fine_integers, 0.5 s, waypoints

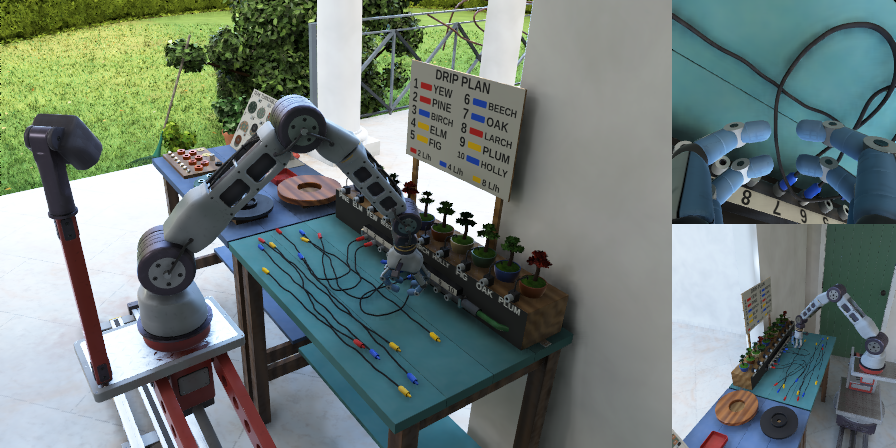R 137 -601 44, 10 -17 -98, 84 55 -1, 21, tips 19 -19 131, 18 19 131, -18 19 131, -18 -18 131. Base. Camera -831 299 915, 73 -50 -46, -56 -83 0
13710,-60107,4404,14110,26054,-1546,2140,1872,-1854,13067,1842,1886,13096,-1842,1874,13063,-1842,-1846,13105,0,0,0

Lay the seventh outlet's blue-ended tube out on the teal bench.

13320,-61128,1526,14034,25670,-1796,2131,1870,-1849,13067,1842,1947,13120,-1842,1873,13108,-1842,-1838,13112,20,7,0
